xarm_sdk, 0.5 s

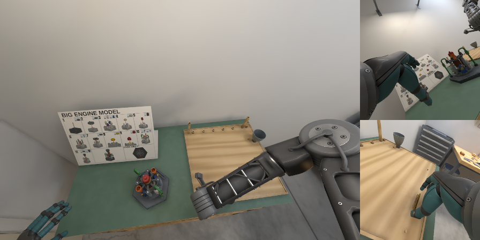R 341 -198 46, 21 -1 -98, 0 -100 1, 46, tips 15 5 124, 15 88 125, 6 44 74, -10 40 66. L 299 376 149, 64 -42 -64, -55 34 -76, 96, tips 15 12 123, 21 -106 124, 4 -106 125, -13 -107 122. Base. Camera 235 -9 721, 62 -8 -78, -12 -99 0
right.set_servo_cartesian([340.8, -198.3, 46.4, 179.6, -11.9, 0.3])
right.set_gripper_position(404)
right.move_thumb(15.3, 5.2, 124.4)
right.move_index(15.0, 88.1, 125.4)
right.move_middle(6.1, 43.5, 74.3)
right.move_ring(-9.8, 40.3, 65.7)
left.set_servo_cartesian([298.6, 375.5, 149.2, -130.1, -0.8, -122.9])
left.set_gripper_position(850)
left.move_thumb(15.1, 12.0, 123.1)
left.move_index(21.1, -105.7, 124.2)
left.move_middle(4.0, -106.2, 125.3)
left.move_ring(-12.5, -106.9, 121.5)
base.move(0.0, 0.0, 0.0)

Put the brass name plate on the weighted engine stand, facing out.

right.set_servo_cartesian([341.2, -197.4, 32.6, 179.5, -11.9, 0.3])
right.set_gripper_position(298)
right.move_thumb(15.3, 13.1, 124.4)
right.move_index(15.0, 78.5, 125.4)
right.move_middle(6.0, 43.7, 73.8)
right.move_ring(-9.8, 40.3, 65.8)
left.set_servo_cartesian([298.6, 375.8, 149.3, -130.1, -0.8, -122.9])
base.move(-0.2, 0.0, 0.0)
